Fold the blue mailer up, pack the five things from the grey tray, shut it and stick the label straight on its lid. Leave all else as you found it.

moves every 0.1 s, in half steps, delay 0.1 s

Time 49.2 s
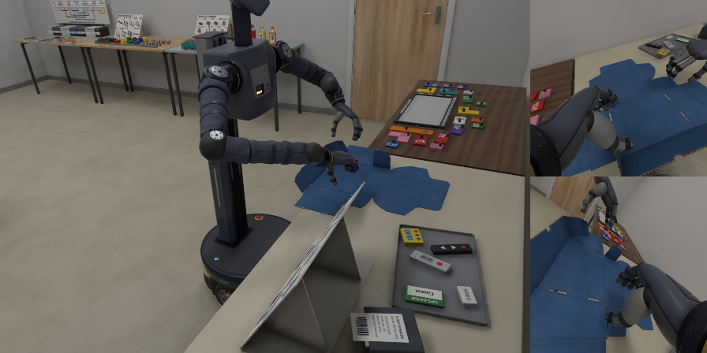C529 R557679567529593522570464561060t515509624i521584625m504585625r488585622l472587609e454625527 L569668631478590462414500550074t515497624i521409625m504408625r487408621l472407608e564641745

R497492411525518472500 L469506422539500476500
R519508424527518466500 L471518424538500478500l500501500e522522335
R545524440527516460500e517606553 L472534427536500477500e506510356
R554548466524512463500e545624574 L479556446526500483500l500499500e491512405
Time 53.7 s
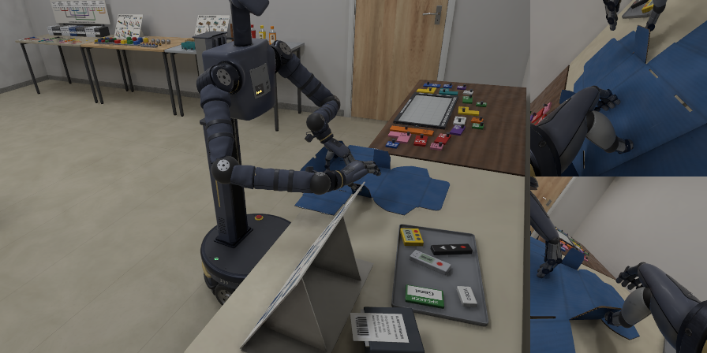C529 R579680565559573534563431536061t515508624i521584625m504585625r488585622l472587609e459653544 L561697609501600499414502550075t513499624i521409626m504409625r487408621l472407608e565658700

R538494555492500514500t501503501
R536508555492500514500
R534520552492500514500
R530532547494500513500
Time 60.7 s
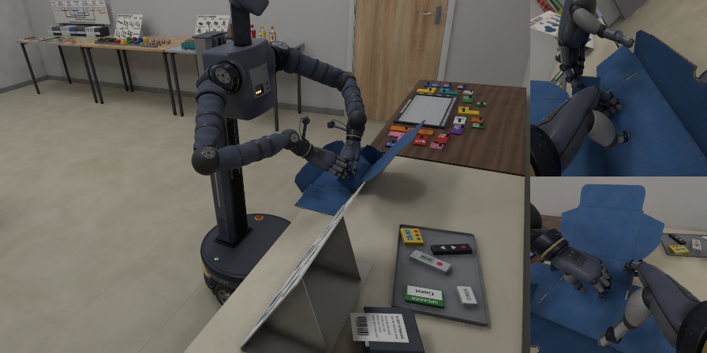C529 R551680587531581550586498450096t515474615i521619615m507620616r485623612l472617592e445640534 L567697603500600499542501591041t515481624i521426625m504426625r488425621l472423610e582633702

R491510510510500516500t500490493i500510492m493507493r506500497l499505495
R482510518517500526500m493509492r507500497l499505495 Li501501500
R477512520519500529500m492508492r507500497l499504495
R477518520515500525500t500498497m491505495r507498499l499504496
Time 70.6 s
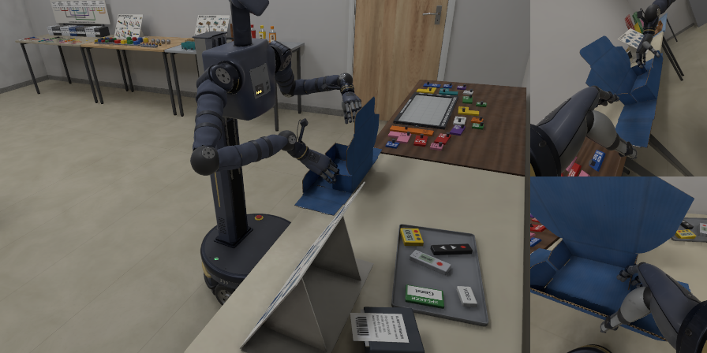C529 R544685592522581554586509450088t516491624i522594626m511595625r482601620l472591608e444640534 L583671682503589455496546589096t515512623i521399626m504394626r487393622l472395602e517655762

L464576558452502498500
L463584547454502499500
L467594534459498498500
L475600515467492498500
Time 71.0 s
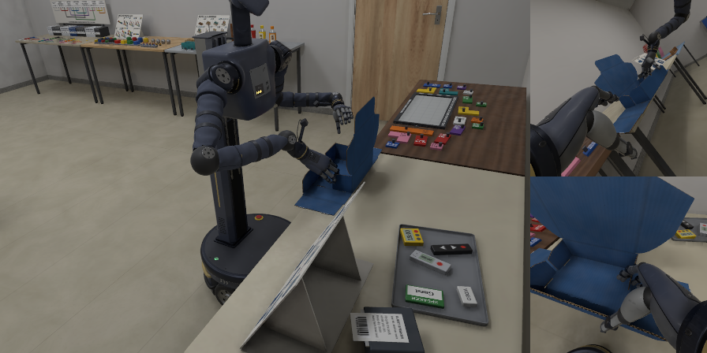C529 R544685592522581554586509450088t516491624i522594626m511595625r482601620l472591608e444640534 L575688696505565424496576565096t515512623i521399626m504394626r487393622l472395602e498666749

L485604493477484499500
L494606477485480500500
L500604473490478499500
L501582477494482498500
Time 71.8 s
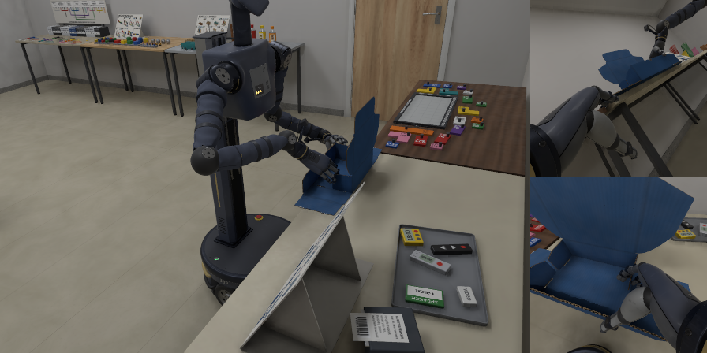C529 R544685592522581554586509450088t516491624i522594626m511595625r482601620l472591608e444640534 L572717693523549416488587548096t515512623i521399626m504394626r487393622l472395602e498675733

hold
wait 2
L501498498
hold
hold
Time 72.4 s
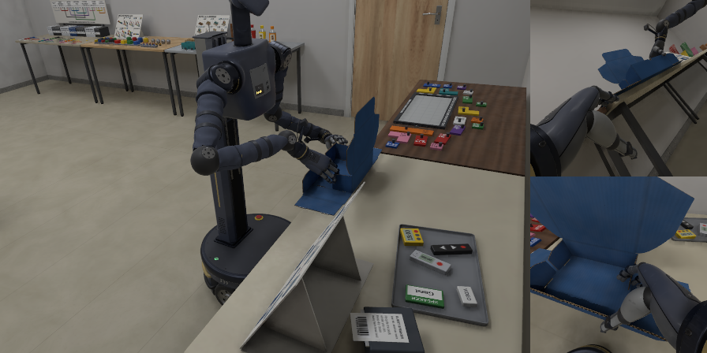C529 R544685592522581554586509450088t516491624i522594626m511595625r482601620l472591608e444640534 L572717693522550416488587548096t515512623i521399626m504394626r487393622l472395602e497675733

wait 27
L503502497
L511502484e506500500
L519500470
L524500463
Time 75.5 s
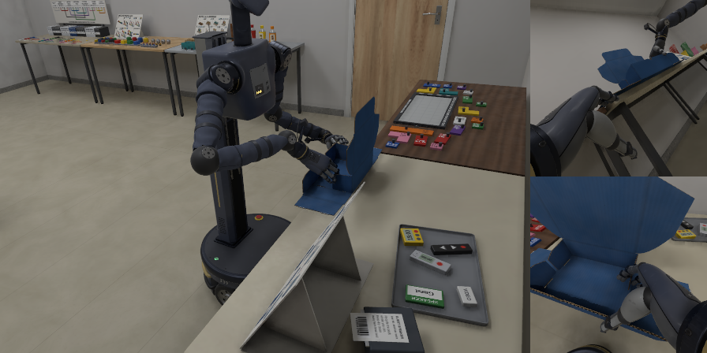C529 R544685592522581554586509450088t516491624i522594626m511595625r482601620l472591608e444640534 L574717691522550416488587548096t515512623i521398625m504394626r487393622l472395602e498675733

L522502461
L522502463
L521494465
L514462475
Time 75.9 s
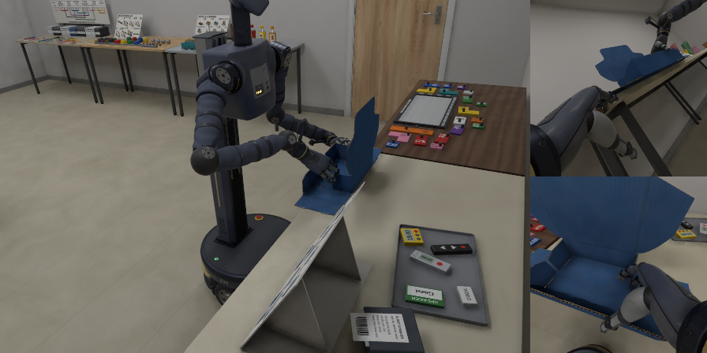C529 R544685592522581554586509450088t516491624i522594626m511595625r482601620l472591608e444640534 L579717682522550416488587548096t515512623i521398625m504394626r487393622l472395602e501677729

L505428485502502501500
L498414485500504500500
L497414476500506500500e479490521
L489420466499510502500m500498499
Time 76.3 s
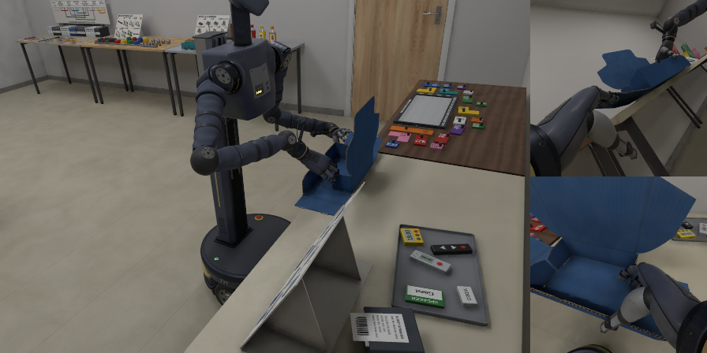C529 R544685592522581554586509450088t516491624i522594626m511595625r482601620l472591608e444640534 L579702679520550416489587549096t515512623i521398625m504395626r487393622l472395602e497676730

L482426455498510501500
L476434447498510499500i500495498
L470442439500510500500i501493498e487496502
L468454432500512500500i501492497m500501500e491494508
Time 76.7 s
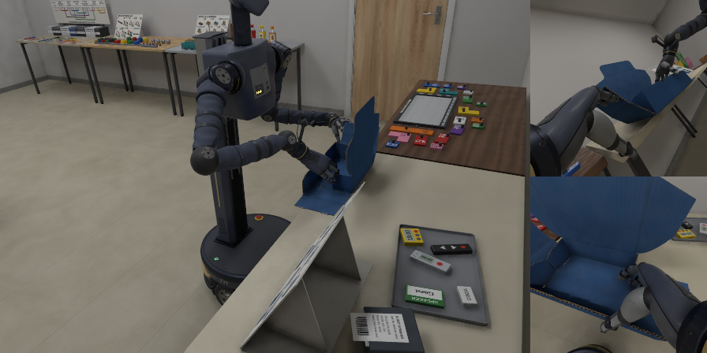C529 R544685592522581554586510450088t516491624i522594626m511595625r482600620l472591608e444640534 L574686668514550415492586550096t515512623i520400626m504393625r487393622l472395602e493675733

L470468439498510499500i501492497e497498503
L497498489
L525528541500498500500i501494497
L539548564500494500500
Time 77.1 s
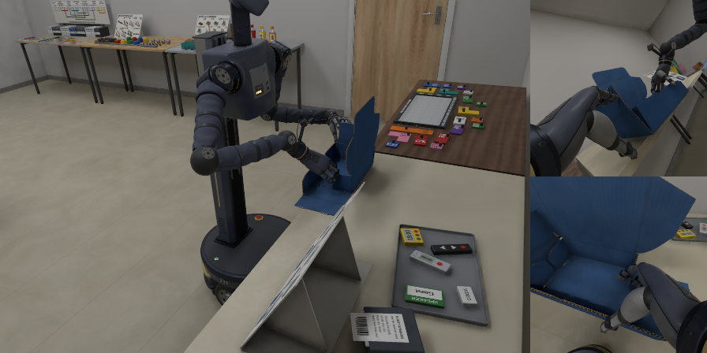C529 R544685592522581554586509450088t516491624i522594626m511595625r482600620l472591608e444640534 L570682662510550414495587550096t515512623i521395624m504394625r487393622l472395602e493674734

L540558562500494500500i501495498
L536566555500494500500
L534568541
L547542510502502501500i500501500
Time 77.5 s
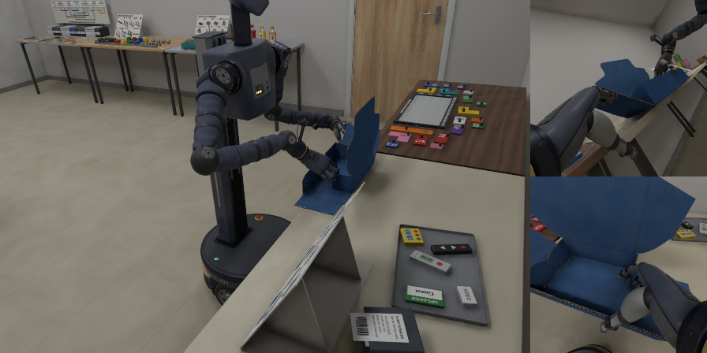C529 R544685592522581554586509450088t516491624i522594626m511595625r482600620l472591608e444640534 L578695675513549414493587549096t515512623i521392623m504394625r487393622l472395602e498674735

L556508479502506501500
L530468461502508501500
L498444458502506501500i500498499
L490458472502504501500e491496510
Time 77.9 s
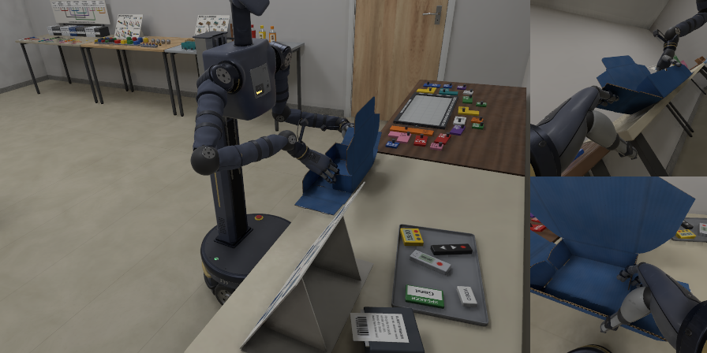C529 R544685592522582554586509450088t516491624i522594626m511595625r482600620l472591608e444640534 L585692670509550414495587550096t515513623i521398625m504394625r487393622l472395602e507676733

L497484491
Li500494498
Li500493498
hold
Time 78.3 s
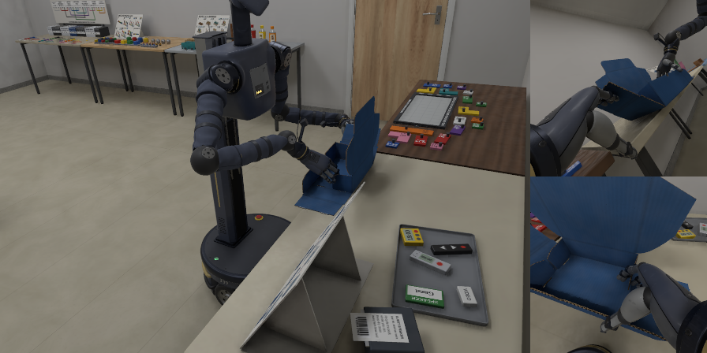C529 R544685592522581554586509450088t516491624i522594626m511595625r482600620l472591608e444640534 L584689669508550414495587550096t515512623i521397625m504394625r487393622l472395602e507675734

L501502496t500494501i500501500m500503500r500502500l500502501
L502490486500512500500t500490501i500512501m500512500r500511500l501508504
L499474475502524499500t500491501i500514501m500513500r500512500l501508504
L499468468504532499500t500493500i500506500m500506500r500511500
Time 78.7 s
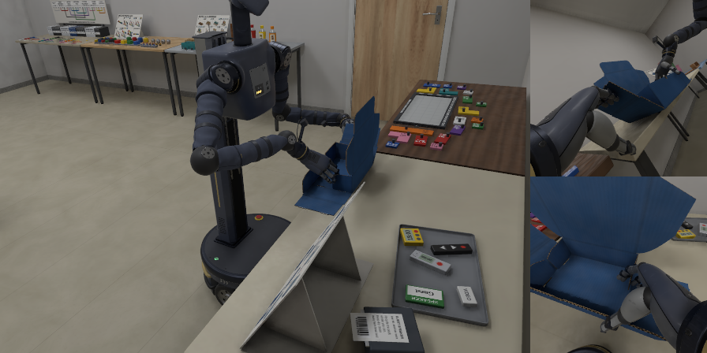C529 R544685592522581554586509450088t516491624i522594626m511595625r482600620l472591608e444640534 L584688667503550413498587550088t515505624i521403625m504402625r487400622l472400605e509675734

L498468466504534501500t500496500i501500500r500505500l500505502
L498470464504534501500t500492501i500503501m500502501
L495474461504532499500t500487501i500507500m500505500
L493478460505532497500t500485500i500508500m500506500
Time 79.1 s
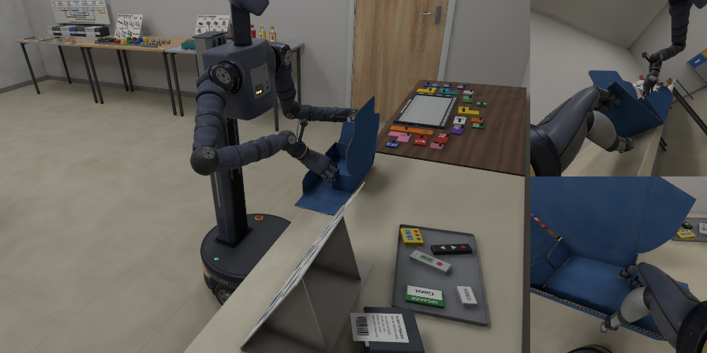C529 R544685592522581554586509450088t516491624i522594626m511595625r482600620l472591608e444640534 L582680659480553418513585551070t515494625i521411626m504407625r487408622l472407607e525673734

L492482458507532498500t500503500i500498500m500501500
L492486456506532500500i501494500
L492488456504532499500t500506500i501496500m500502500r500504500l500503502
L485490454502522499500i501498499
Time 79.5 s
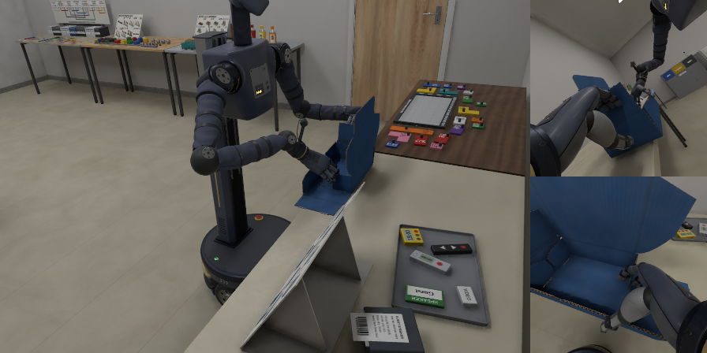C529 R544685592522581554586509450088t516491624i522594626m511595625r482600620l472591608e444640534 L579677650461557427527582550070t515496625i521412626m504409625r488409622l472407608e537671728

L478494449501508498500i500499499m500503500
L477500451503500489500
L480506456510498480500
L485508466515498479500e502496509
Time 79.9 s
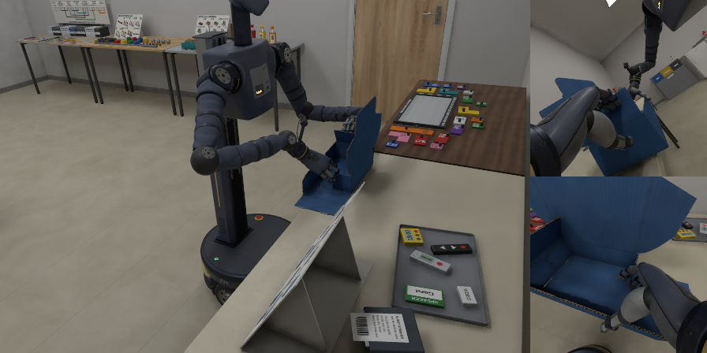C529 R544685592522581554586509450088t515491624i522594626m511596625r482599621l472591608e444640534 L574676642462561430534579550066t516494625i521412625m504414625r488411622l472410609e538672725

L490510478516498482500i500500501m500497501
L493512483516498482500i500501501m500496501
L493514483515498484500i500503501m500498501r500502500l500501500
L494514484520496483500t500498500i500502500m500501500
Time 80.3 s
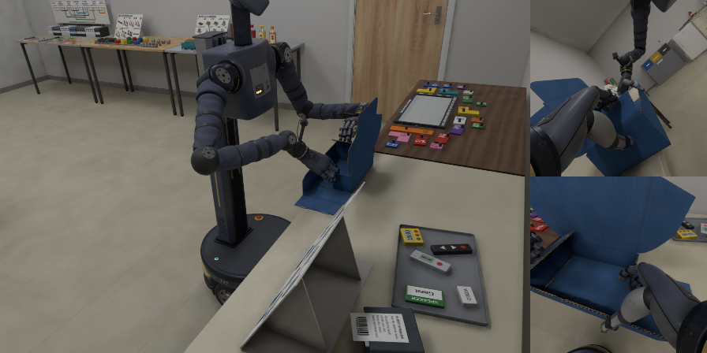C529 R544685592522581554586509451089t515491624i522594626m512596625r482599621l472591608e445640534 L572678638473574438544567560067t516494625i521412626m504412626r488412622l472410609e538671727

L494514486524496484500t500490500i500505500m500505500l500501500
L497510491518496489500t500481499i500509500m500507499
Lt501480497i500511499m500508499r500504500l500502500
Lt500504500i500499500m500498500r500500499l500500501
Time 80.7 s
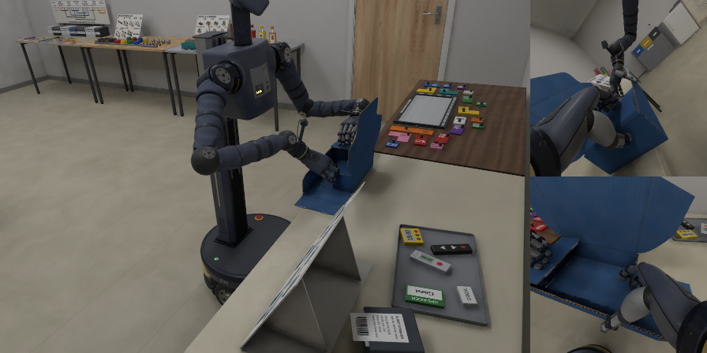C529 R544685592522581554586509451088t515491624i522594626m512595625r482599621l472591608e445640534 L572680637482583447548555569054t515486625i521417626m504418625r488414622l472412609e540670729

Lt500508500m500494501r500499500
Lt500510500i500495500
Lt500505499m500498500
Lt500501500m500501500r500501500
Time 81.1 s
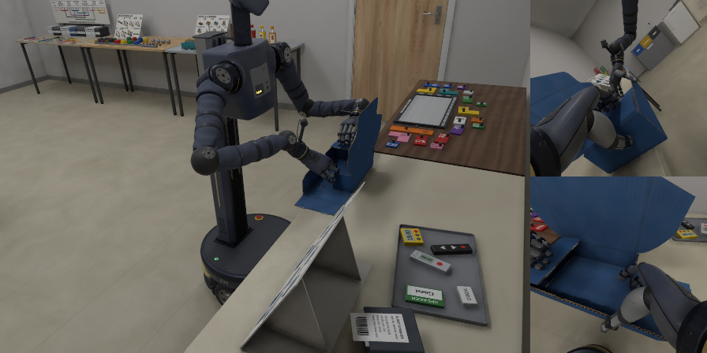C529 R544685592522581554586509451088t516491624i522594626m512595625r482599621l472591608e445640534 L571680636481582447548555568066t515494625i521414626m504413626r488413622l472411609e540670728

L501504496507500496500t500495500i500504500m500505500r500505500l500504500
L498508491518498489500t500494500i500505500
L497510491524498484500i500505500m500504500l500503500
L497510491526496483500t500497500i500502500m500501500r500504500l500504500
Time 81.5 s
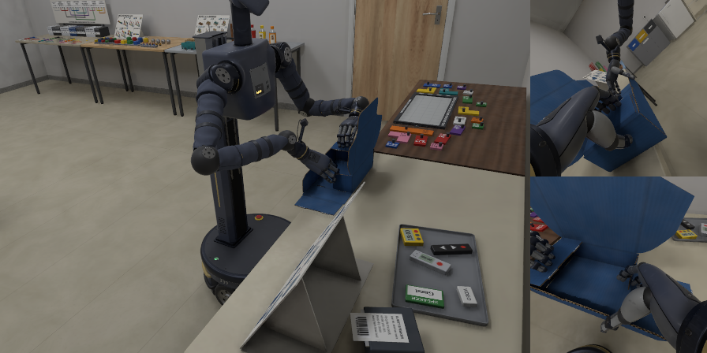C529 R544685592522581554586509451088t516492624i522594626m512595625r482599621l472591608e445640534 L571681636488589456551544574058t515490624i521417625m504417626r488418622l472416609e542669729

L497510491526496483500t500494500i500503500m500501499
L498512493526498483500
L497512495524500482500t501493500i500504500m500503500r500503500l500503500
L495512494524498482500t501494500i500505500m500503500r500504500l500503500
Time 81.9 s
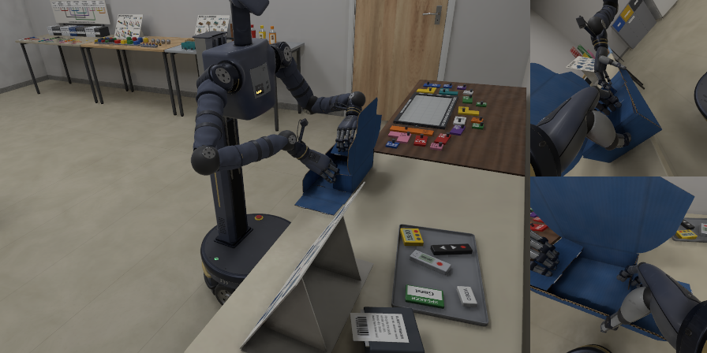C529 R544685592522581554587509451088t516492624i522594626m512595625r482599621l472591608e445640534 L571684636501596473554522581053t514486624i521419625m504419625r488421622l472420610e546666729

L497512495521498485500t501494500i500505500m500503500l500503500
L497512497518500489500t501493500i500504500m500503500r500503500l500503500
L497512497514500489500i500504500m500503500r500503500l500503500
L499512498514500489500t502493499m500503500r500503500l500503500
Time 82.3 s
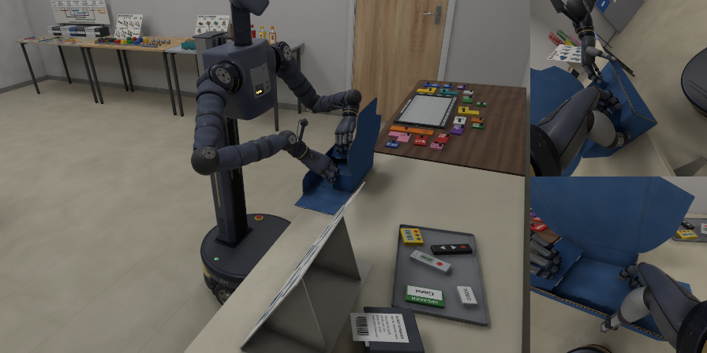C529 R544685592522581554587509451088t516492624i522594626m512595625r482599621l472591608e445640534 L570685636510598485554507584047t514484625i520423625m504422625r488425622l472423610e549665728

L498512499511502491500t502492499i500503500m500503500r500503500l500503500
L498512499509502492500i500504500r500503500
L500514500508502494500t501492499i500504500m500503500l500502500
L499514502508502494500t501491499i501505500r500502500l500502500
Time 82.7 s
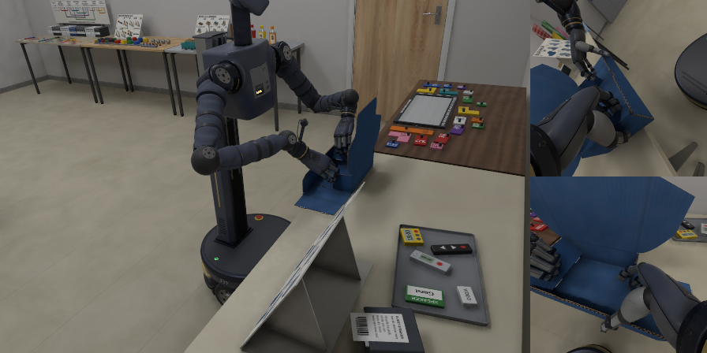C529 R544685592522581554587509451088t516492624i522594626m512595625r482599621l472591608e445640534 L570687636518598492555497584041t515481624i520426625m504425625r488429622l472427610e551664727

L499514502506502493500t501490499m500503500r500502500l500502500
L501514502506502495500t502489498i501505499m500503499r500503500l500503500
L501516504506502495500t501488498i500506499m500504499
L501516504506502495500t501488498i500507499m500504500r500503500l500503500
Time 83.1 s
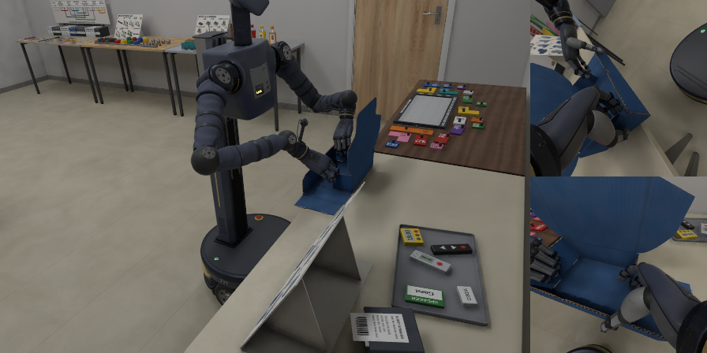C529 R544685592522581554587509451088t516492624i522594626m512595625r482599621l472591608e445640534 L571689638523597497555489583030t515475623i521430625m504430624r488432622l472430610e551664727

L499512504506502495500t501489498i500506499m500503500
L501512504506502495500t502488498i500506499m500503500r500502500l500503500
L501512504506502495500t502488497i500507498m500504499r500502500l500503500
L501512504506502495500t502488497i500508498m500504499r500503500
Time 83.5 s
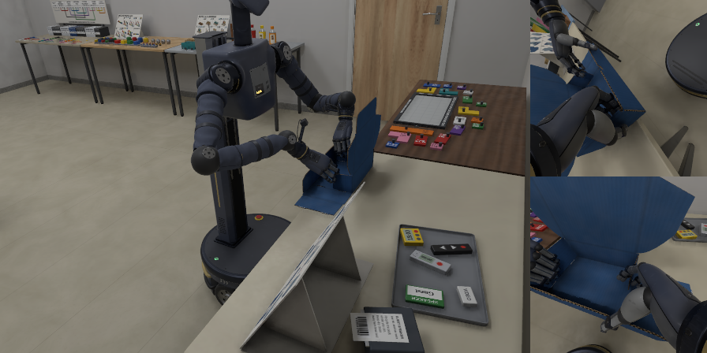C529 R544685592522581554587509451088t516492624i522594626m512595625r482599621l472591608e445640534 L571691639527596500555484582020t515469623i520434624m504434624r488435622l472433610e551664728

L501510504504502495500t502488497i500509498m500504499r500503500l500502500
L501510504502500499500t502488497i500510498
Lt502487496i500511497m500504499r500502500l500502500
Lt503486495i500512497m500504499
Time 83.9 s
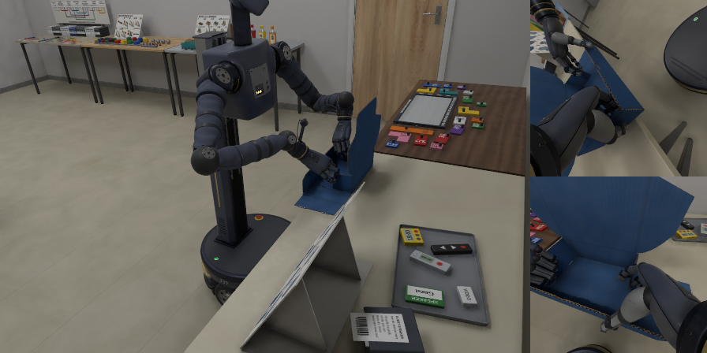C529 R544685592522581554587509451088t516492624i522594626m512595625r482599621l472591608e445640534 L572691640530595502555482582016t514467622i520435624m504436624r488438622l472435610e551664728

Lt503484495i500513497m500505499l500502500
L501506502t503484495r500501500
L500502500t503482494i500514496m500506498r500501500l501502500
L500500500t504480493i500516495m500507498r500502500
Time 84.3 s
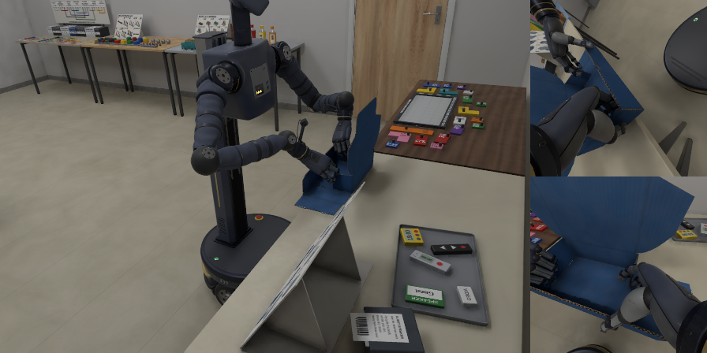C529 R544685592522581554587509451088t516492624i522594626m512595625r482599621l472591608e445640534 L572691640530596502555482582015t514466623i520436625m504437624r488439622l472437610e551663728

hold
Lt503478491i500517494m501508497r500502500l500501500
Lt503477491i499518494m501508497l500502500
Lt504476490m501509496
